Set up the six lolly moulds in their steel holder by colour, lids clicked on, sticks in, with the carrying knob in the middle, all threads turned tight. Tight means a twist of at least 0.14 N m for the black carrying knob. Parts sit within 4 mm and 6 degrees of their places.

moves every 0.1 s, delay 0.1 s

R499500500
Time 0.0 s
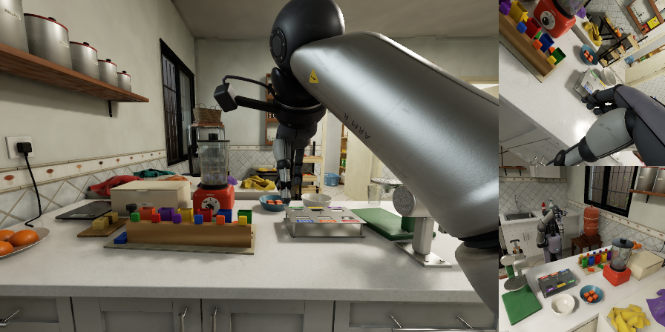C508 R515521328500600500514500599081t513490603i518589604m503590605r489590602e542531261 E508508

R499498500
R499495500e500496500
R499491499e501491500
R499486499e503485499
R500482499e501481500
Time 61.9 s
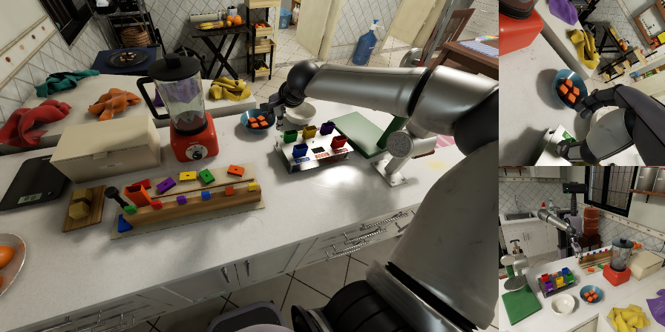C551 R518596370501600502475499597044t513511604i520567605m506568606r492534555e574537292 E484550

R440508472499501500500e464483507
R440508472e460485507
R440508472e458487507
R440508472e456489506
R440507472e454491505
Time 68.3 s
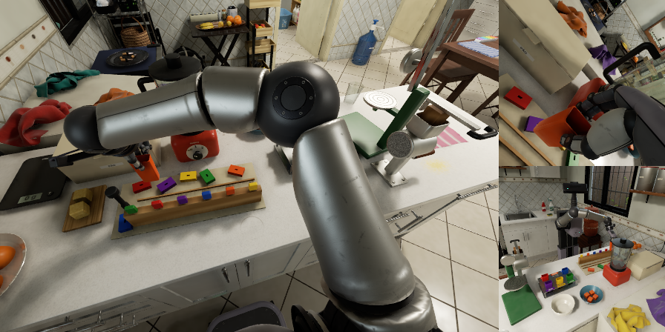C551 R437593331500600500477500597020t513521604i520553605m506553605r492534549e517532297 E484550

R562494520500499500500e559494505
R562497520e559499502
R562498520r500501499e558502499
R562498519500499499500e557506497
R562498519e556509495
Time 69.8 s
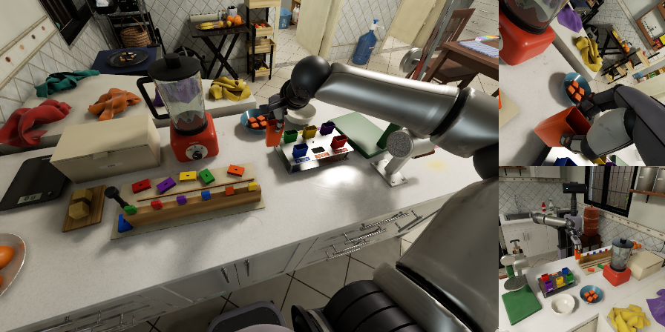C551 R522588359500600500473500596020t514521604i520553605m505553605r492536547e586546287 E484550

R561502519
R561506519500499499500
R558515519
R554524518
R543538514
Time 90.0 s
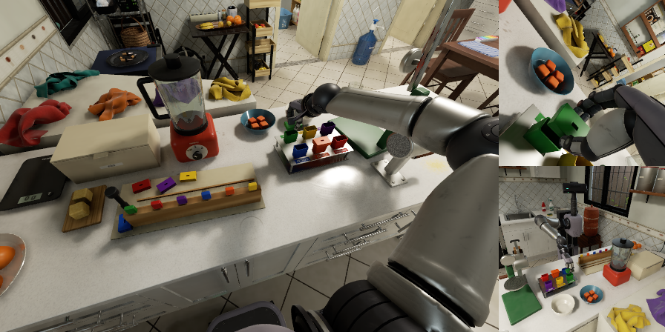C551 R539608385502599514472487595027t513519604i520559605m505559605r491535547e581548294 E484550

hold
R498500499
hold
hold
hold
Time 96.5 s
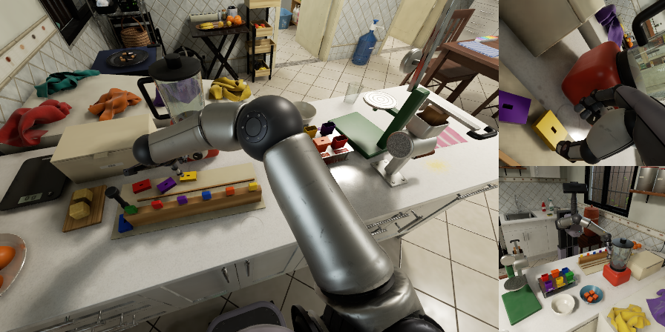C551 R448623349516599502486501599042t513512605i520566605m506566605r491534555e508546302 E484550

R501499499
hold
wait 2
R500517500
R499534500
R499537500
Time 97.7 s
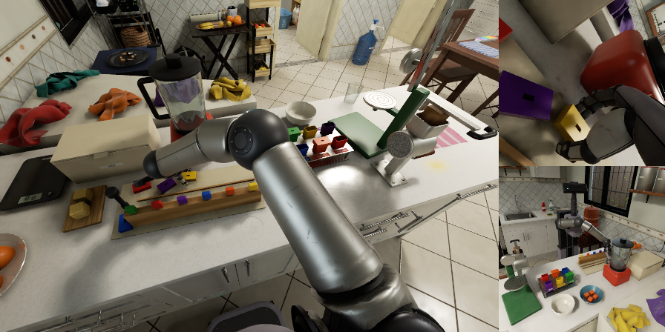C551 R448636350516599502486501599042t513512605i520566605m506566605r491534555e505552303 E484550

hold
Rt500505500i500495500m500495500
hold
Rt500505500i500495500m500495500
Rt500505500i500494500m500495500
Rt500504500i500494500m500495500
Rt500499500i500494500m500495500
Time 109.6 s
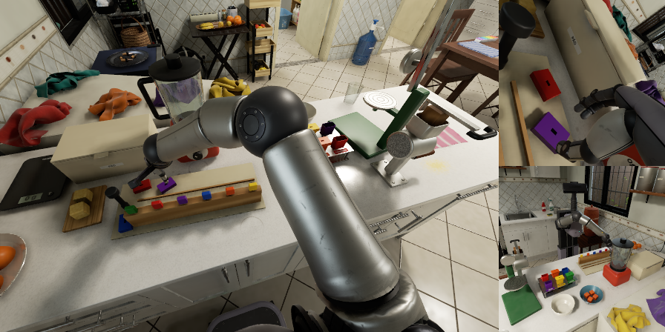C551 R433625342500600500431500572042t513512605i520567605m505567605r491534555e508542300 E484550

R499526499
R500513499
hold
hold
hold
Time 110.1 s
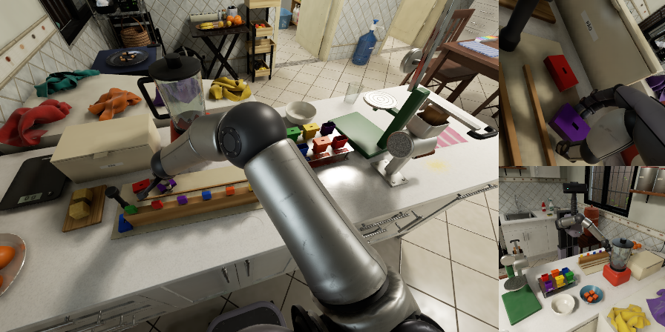C551 R433636341500600500431500572042t513512605i520567605m505567605r491534555e502546299 E484550

Rt500504500i500496500m500496500
Rt500505500i500495500m500495500
Rt500505500i500495500m500495500
Rt500505500i500495500m500495500
Rt500504500i500495500m500495500
Rt500501500i500495500m500495500
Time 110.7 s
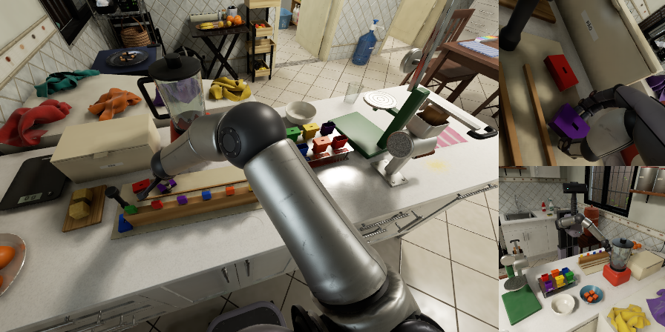C551 R433636341500600500431500572031t513517605i520561606m505561605r491534555e502546299 E484550

Rt500505499i500497499m500498499
Rt501517496i499493498m500494497r500500498
Rt502528492i499489497m500490496
Rt503529490i498487496m500488495r500500497
R500496499t503529490i498486496m500486495
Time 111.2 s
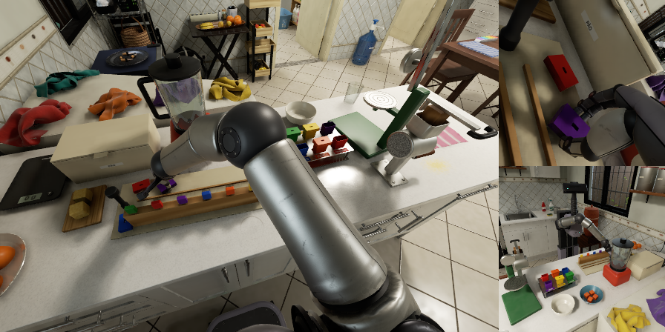C551 R433636341500600500431500572028t513518604i520559605m505559605r491534554e502546299 E484550

R504477501i498485496m499486495r500500498
R511456503500501500500r500500498
R523446508501502500500r500500498
R535449511501503500500e543470501
R546460516501504500500r500501498e546474501
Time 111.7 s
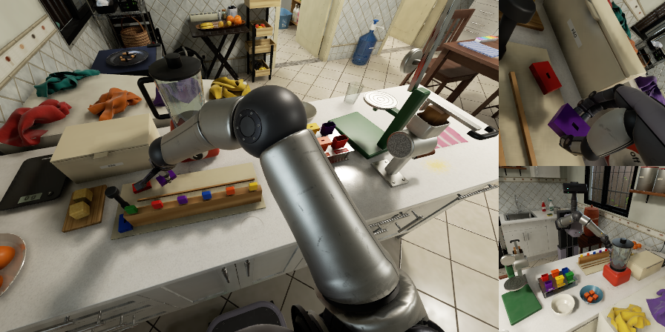C551 R436624343500600501432500573027t513519604i520559605m505559605r491534551e509539299 E484550

R553470519501505500500e547479500
R558481521501505500500e545483499
R560487522502506500500r500501498e543487498
R561492522502506500500e542491498
R561495522502506499500e541495498
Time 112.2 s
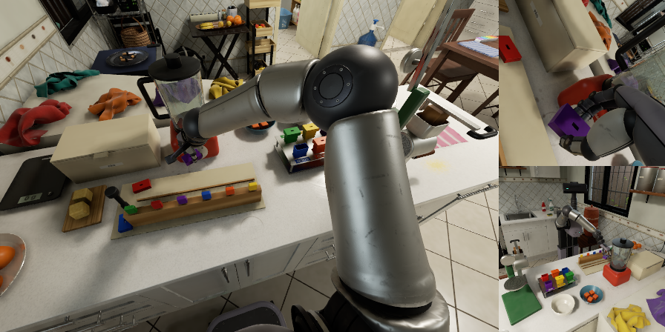C551 R460611352500600503438498578027t513519604i520559605m505559605r491535549e529529298 E484550

R561496522502506499500e542498498
R561496523502506499500e542501498
R561496522502506500500
R561496522502505500500
R561496522502505500500
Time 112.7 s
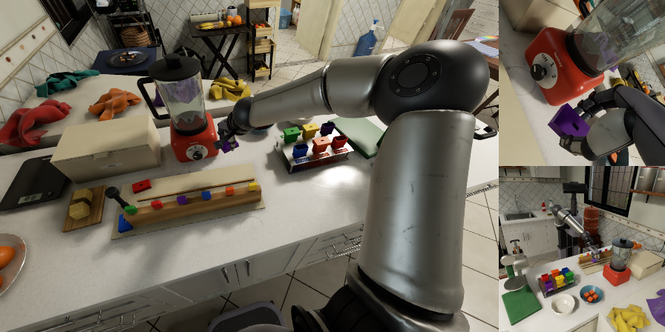C551 R488609362501600506445495584027t513519604i520559605m505559605r491535547e549529297 E484550

R561496522501506500500
R561496523502506500500e542517494
R561496523502506499500e540520494
R560496522502506499500
R560496522502506500500
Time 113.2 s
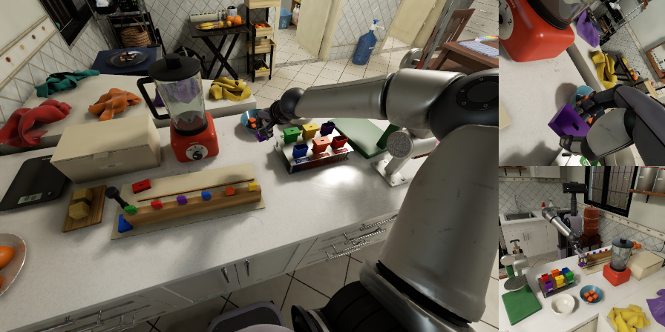C551 R516608373501600508453493588027t513519604i520559605m505559605r491535547e568535295 E484550

R561496522502506500500
R561496523502506500500
R561496523502506500500
R560496522502505500500e520526497
R561496522502505500500e516526499
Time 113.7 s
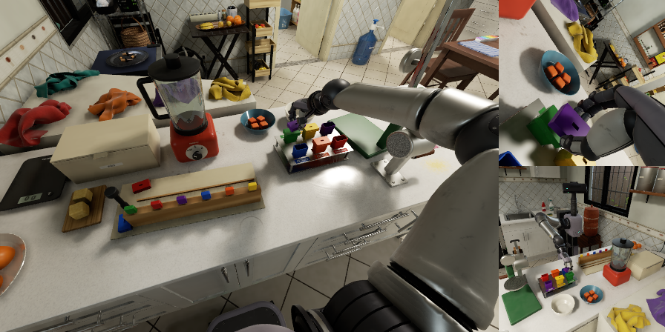C551 R544606384501599511461490592027t513519604i520559605m505559605r491535547e580545292 E484550

R561498522502506500500e511524502
R559503522502506500500
R554509520502505500500
R536509513
hold
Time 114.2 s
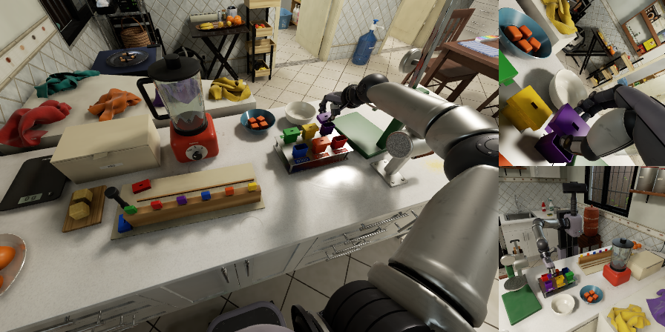C551 R573608395501599514469488594027t513519604i520559605m505559605r491535547e585557294 E484550

R503499500501501499500
hold
hold
hold
hold
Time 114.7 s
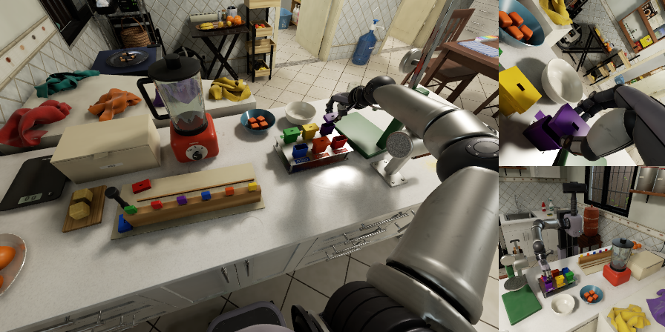C551 R575609396502599514470487595027t513519604i520559605m505559605r491535547e585557294 E484550

hold
R498499499
R497499499
hold
hold
hold
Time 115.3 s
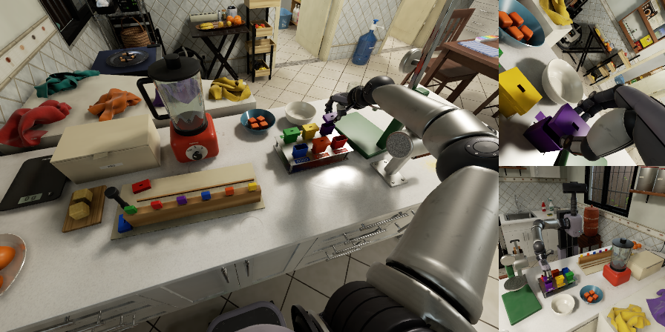C551 R575609396502599514470487595027t513519604i520559605m505559605r491535547e584557294 E484550

R499509498500501501500
R498517497
R499518498500501501500
R499511499
R500505501
R500501502
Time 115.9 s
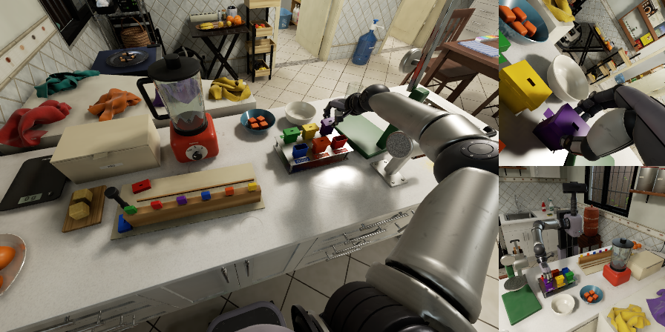C551 R575614395501599514471487595027t513519604i520559605m505559605r491535547e585559295 E484550

R500500503496500500500
R500501502492500501500
R500501501490500502500
R499502501490500502500
R499501500493500501500
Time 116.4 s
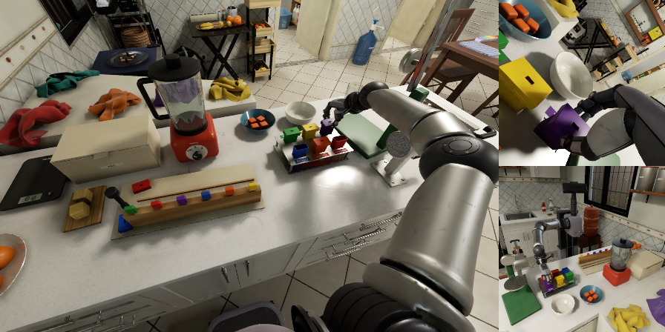C551 R575616396500600507472494596027t513519604i520559605m505559605r491535547e581560299 E484550

R498500499
hold
hold
hold
hold
R499501498
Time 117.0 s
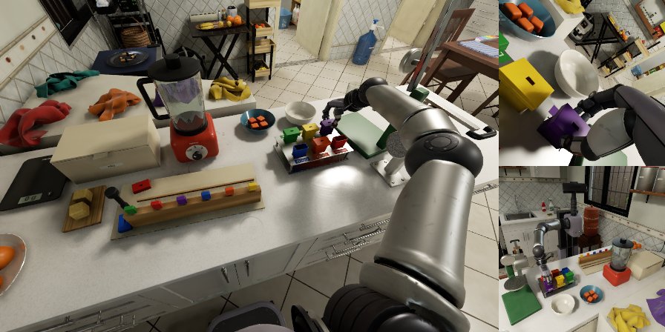C551 R575616396499600500472499596027t513519604i520559605m505559605r491535547e578562301 E484550

R500502498500500499500
R500504498
R500505499
R499505499
hold
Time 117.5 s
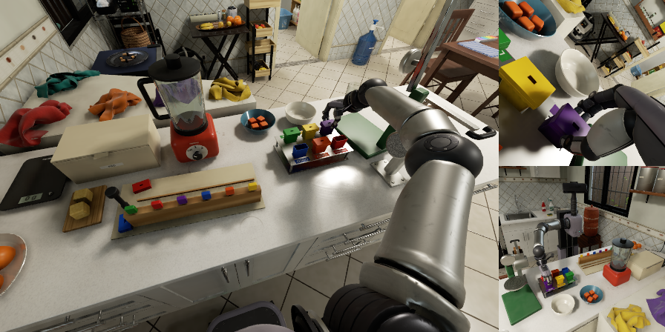C551 R575617397500600501472499596027t513519604i520559605m505559605r491535547e578562302 E484550

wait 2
R500502499t501515496i499492498m500493498
R500500499t500499500i500499500m500499500
R500498499t500499500i500502500m500501500
R499493499t500498500i500503500m500503500
R497474496t500498500i500504500m500504500
R494454492t500493500i500507500m500507500r500499502
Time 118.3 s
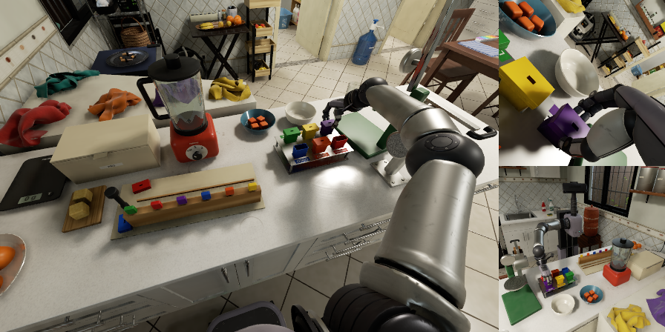C551 R575616396500600500472500596032t513516605i520562605m505562605r491535547e578561301 E484550

R485446481t500494500i500505500r500499504
R477452470t500497500i500503500m500503500r500498505e520473471
R469470459500499500500r500499505
R463486452500498500500r500500504
R458499450r500500503
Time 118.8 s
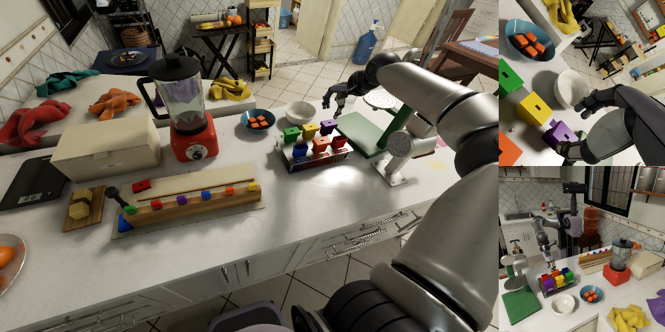C551 R565597383500600501471499596043t513512605i520567605m505567605r491534553e587549288 E484550

R454504451500498500500
R450506455499498500500e512495479
R447507458499498500500
R444508463499498500500
R442508468499498501500
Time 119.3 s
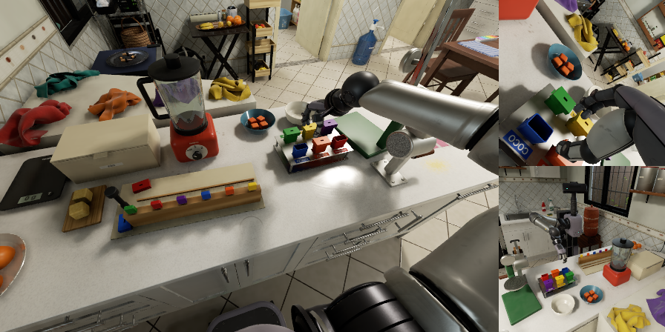C551 R545599365501600501469499595042t513512605i520567605m505567605r491534555e592546280 E484550

R440508472499498501500e480478509
R438508475499498501500e474477513
R438508477500497500500e467477517
R437508478e462477518
R437508478500498500500
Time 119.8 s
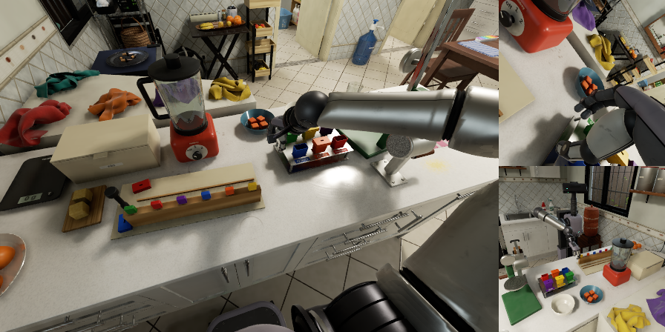C551 R518603353501600500465500594042t513512605i520567605m505567605r491534555e582536283 E484550

R437508478500498501500
R438507479500498501500
R438507478500498501500e451488516
R438507478499498500500e450492515
R438508478499498500500e449496514
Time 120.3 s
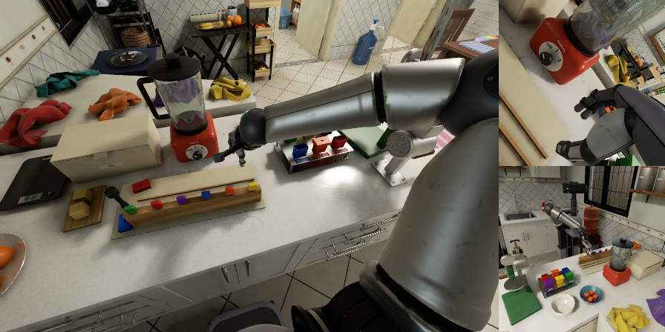C551 R490606344500600500463500593042t513512605i520567605m505567605r491534555e561527291 E484550

R437508479500498500500e447498511
R437508480500498501500
R436507483500498501500
R436507486500498501500
R435507491500498500500e446515506
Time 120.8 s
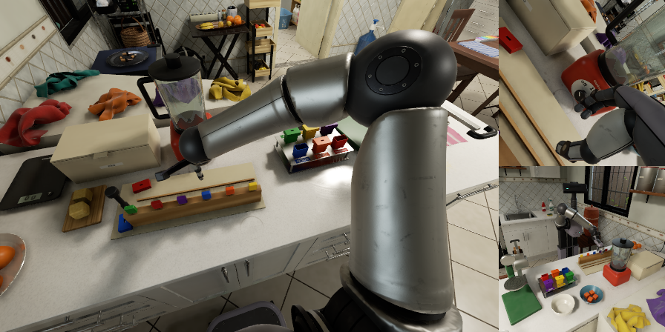C551 R462610335500600500460500592042t513512605i520567605m505567605r491534555e536526296 E484550

R435507496500498500500e448521506
R435507503500498501500e450527506
R436507508500498501500e450532503
R436508511501498501500e451539502
R438511513501498500500
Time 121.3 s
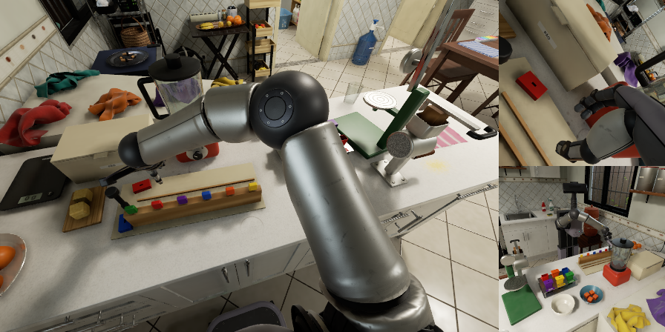C551 R433614336500600499457501590042t513512605i520567605m505567605r491534555e513536298 E484550

R444521513501498500500
R454529512
R471524508
hold
hold
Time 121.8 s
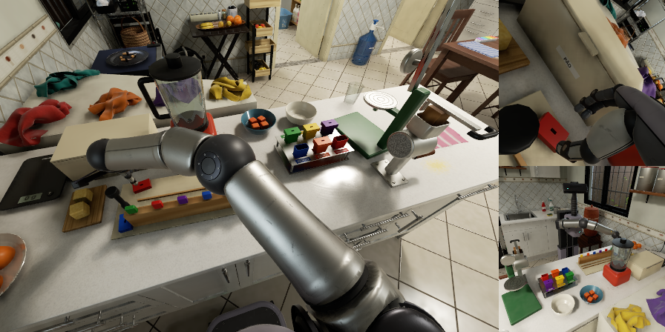C551 R412623340501600499455501589042t513512605i520567605m505567605r491534555e492559296 E484550

hold
hold
hold
hold
hold
R502500499
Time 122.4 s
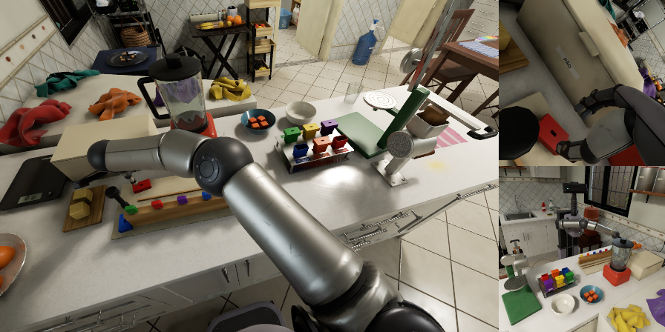C551 R412623341500600500455500590042t513512605i520567605m505567605r491534555e492558296 E484550

hold
hold
hold
R500517499
R500532499500499501500e499522506
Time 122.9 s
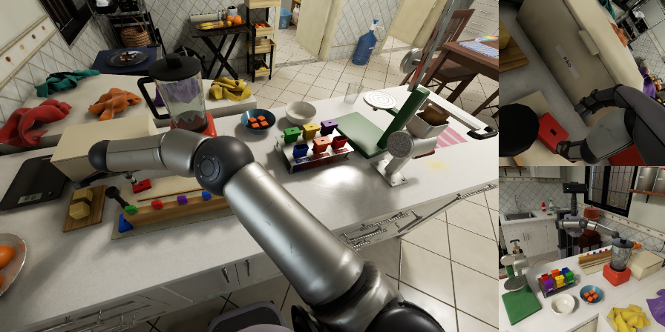C551 R413624341500600500455500590042t513512605i520567605m505567605r491534555e492558296 E484550

R500536498e500526507
R500526499e498519504
R500514499
hold
hold
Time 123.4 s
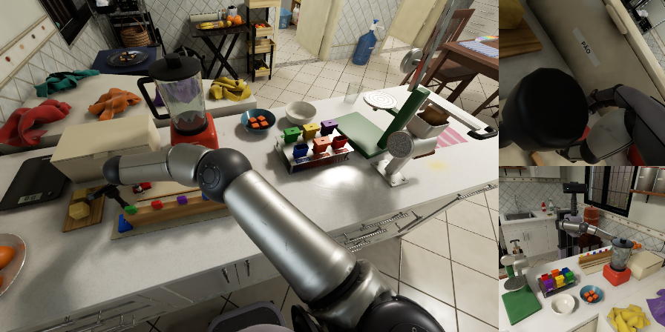C551 R412636340499600500455500589042t513512605i520567605m505567605r491534555e492566297 E484550

hold
Rt500504500i500496500m501496500
Rt500505500i500495500m501495500
Rt500505500i500495500
Rt500505500i500494500m500495500
Rt500504500i500495500m500495500
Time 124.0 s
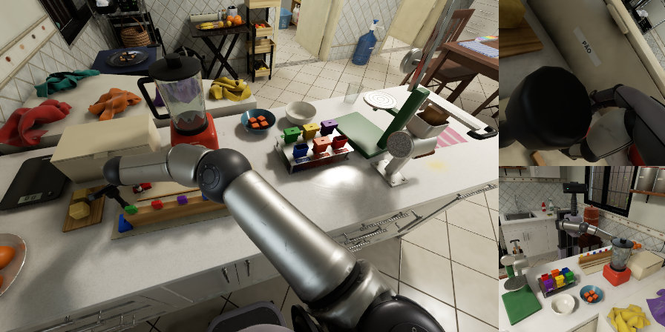C551 R412636340500600500455500589034t513516605i520562605m506563605r491534555e491566297 E484550

Rt500504500i500494500m500495500
Rt500504499i500497499m500498499
Rt501516496i499493498m499494498r500500498
Rt502527492i499489497m499490496
Rt503529490i498486496m499488495r500500497
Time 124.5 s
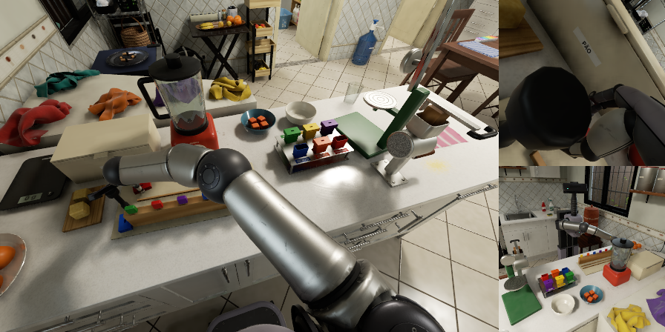C551 R412636340500600500455500589029t512518604i520559605m505559605r491534554e491566297 E484550

R501496500t503529490i498485496m500486495
R504477500r500500498
R508455501r500500498
R518442503500501500500t503528490m499486495r500500498
R528443505e532457509
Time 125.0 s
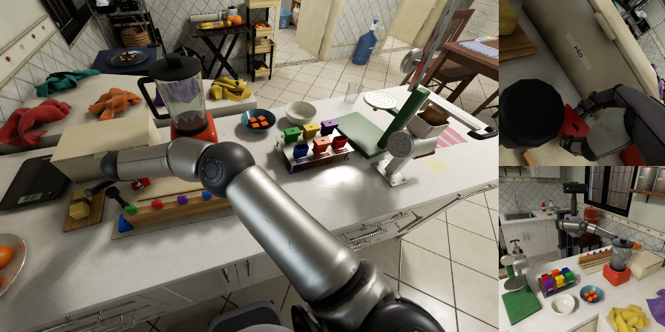C551 R414629341500600500455500589027t512519604i520559605m506559605r491534551e494561298 E484550

R541452508501501500500r500501498e542458511
R551462510501502500500e548462511
R558474511501502499500e552467509
R562483512501502499500i499484495r500501498e553472507
R563491512501502499500e553478505
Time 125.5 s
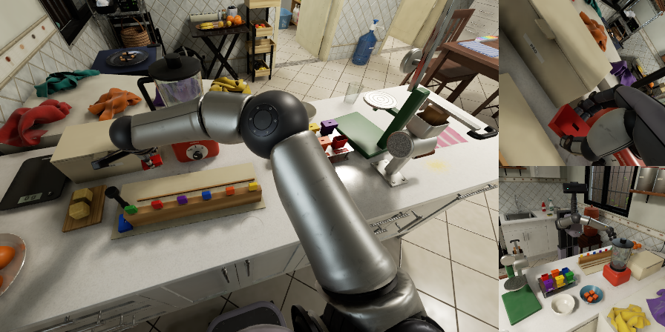C551 R432609345499600501457498590027t512519604i520559605m506559605r491535549e512542302 E484550

R563495513502502500500e553482502
R564498513e553487500
R564498513501502499500e553491498
R564498512501502499500e552494496
R564498512501502499500e552497493
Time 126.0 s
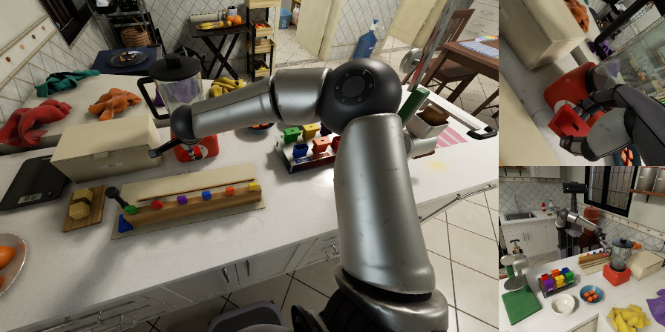C551 R464606352500600504460496591027t512519604i521558605m506559605r491535547e541534303 E484550

R563498513502502499500e552499491
R563498513502502499500e551503489
R563498513502502500500e551506486
R563498512501502500500e550509484
R563497513501502500500e548512482
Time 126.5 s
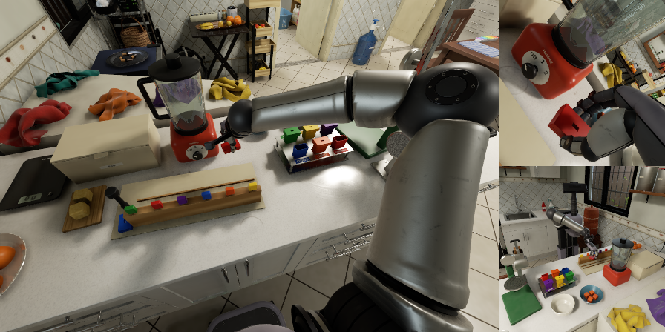C551 R490606357500600507462494592027t512519604i521558605m506559605r491535547e560535299 E484550

R563497513501503499500e546514481
R563498513502502499500
R563498512502502499500
R563498513502502499500t504528490r500501500
R563498513
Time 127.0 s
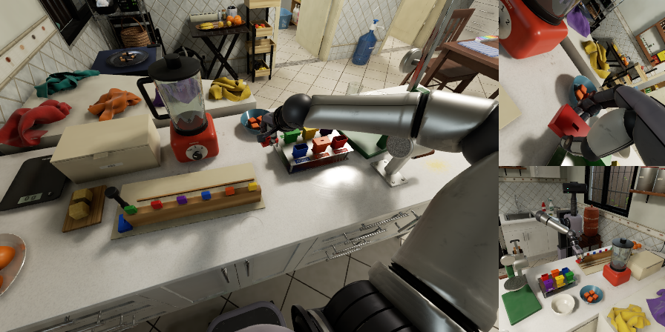C551 R519605364501600509465492593027t512519604i521558605m506559605r491535547e581541290 E484550

R563498513502502500500e532529479
R563498513502502500500e530532479
R564498513502503500500e526532480
R564498513e520530484
R563498513502502499500e516531488
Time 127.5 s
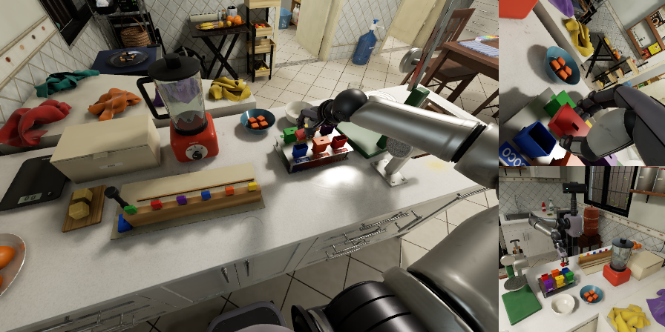C551 R551604371500599512468489594027t513519604i521559605m506559605r491536547e596557279 E484550

R562499513502502499500e512528490
R561505513502502499500e508523493
R556511511501502499500
R537510507
R517504504
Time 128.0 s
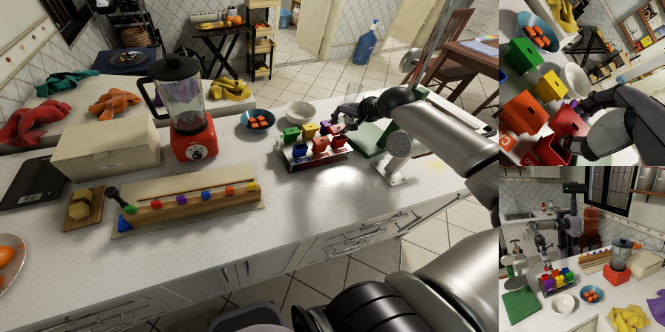C551 R576606376501599513471487595027t513519604i521559605m506559605r491536547e600565276 E484550

hold
hold
hold
hold
hold
R498499499
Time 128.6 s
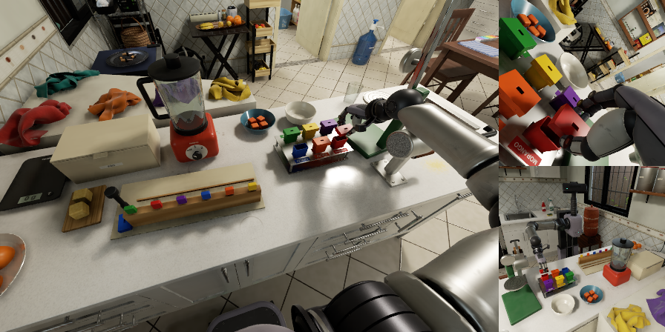C551 R581607377502599514471487595027t513519604i521559605m506559605r491536547e600566276 E484550

R497499499
hold
hold
hold
R498510499501502500500
R498520498501504500500
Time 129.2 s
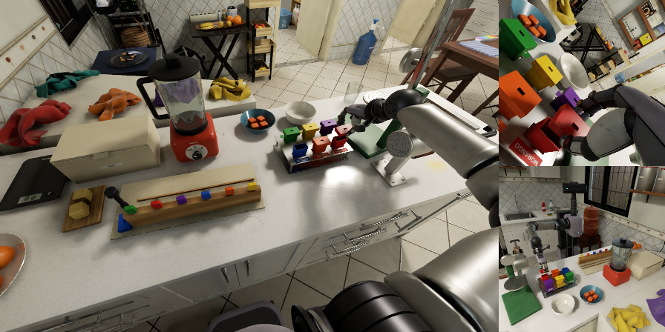C551 R580608377502599514471487595027t513519604i521559605m506559605r491536547e600566276 E484550

R498522499
R499514500
R500506501
R501501502
R501501502496501500500
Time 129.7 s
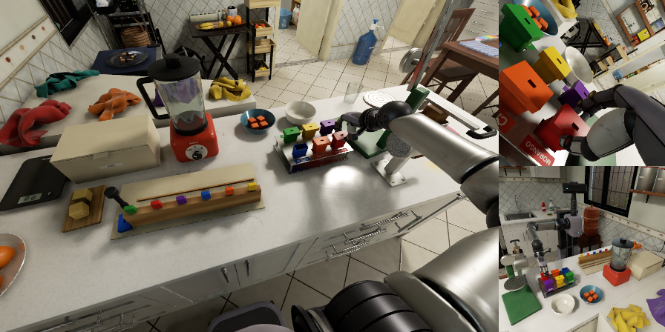C551 R580615377502599514475487596027t513519604i521559605m506559605r491536547e600567276 E484550

R500501503492501501500
R499501502490500501500
R499502501490500501500
R499501500493500501500
hold
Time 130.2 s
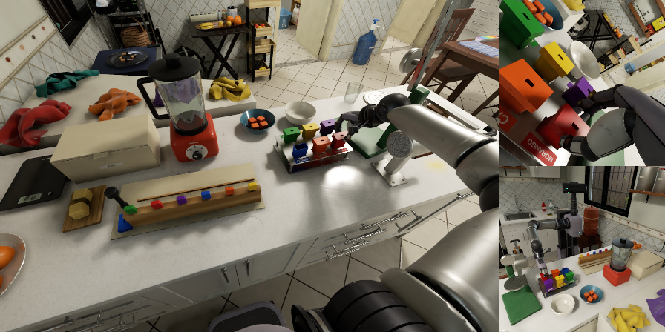C551 R581616378501600502475498597027t513519604i521558605m506559605r491536547e596562281 E484550

hold
R499499499t505528490i497484495m499487495
hold
hold
R499501499
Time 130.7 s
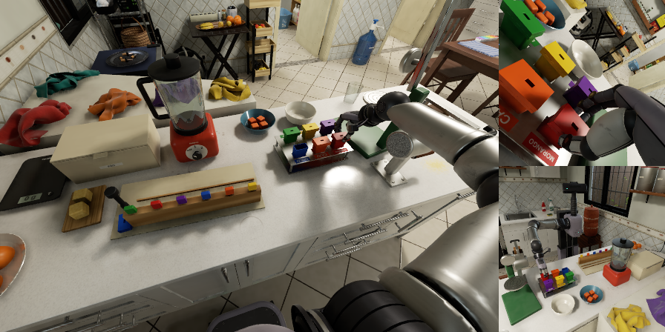C551 R580616378500600501475500597027t515519605i520559605m505558605r491536547e595561283 E484550

R499503499499499499500
R499504499t502529490
R499505499
hold
hold
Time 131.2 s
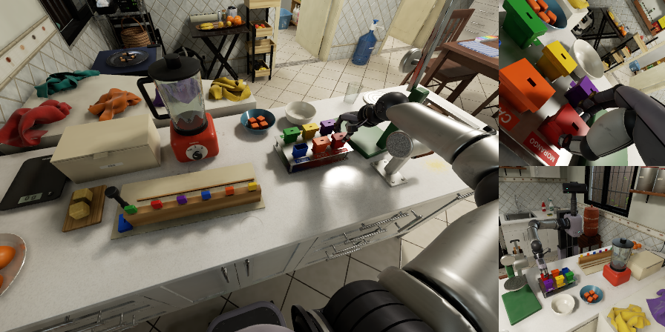C551 R580616378501600500474500597027t515519605i520559605m505558605r491536547e595561283 E484550

hold
R499502499t501522493i499488497m500491497
R499501499t500508498i500496499m500497499
R499499499t500499500i500501500m500501500
R499493499t500498500i500502500m500502500
R497474498t500497500i500503500m500503500
R492453497500499500500t500496500i500504500m500504500
